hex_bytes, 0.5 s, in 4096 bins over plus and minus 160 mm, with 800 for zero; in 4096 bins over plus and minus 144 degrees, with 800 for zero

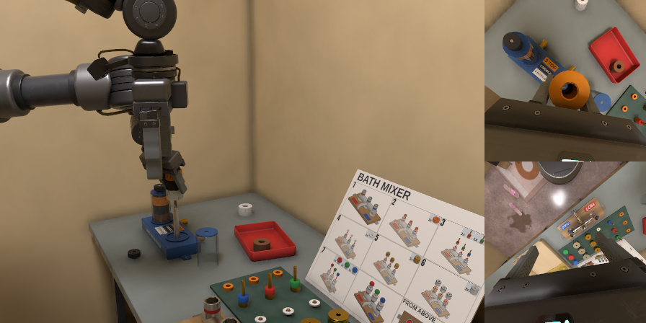R -126 196 717, 0 100 0, -3 0 100, 110. L -194 437 1303, 26 89 38, 83 0 -56, 45. Base. Camera 623, -1 27 96, 100 2 0

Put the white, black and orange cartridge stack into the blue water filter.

8008008008008008000006987FDAB58027FD801A81800800800
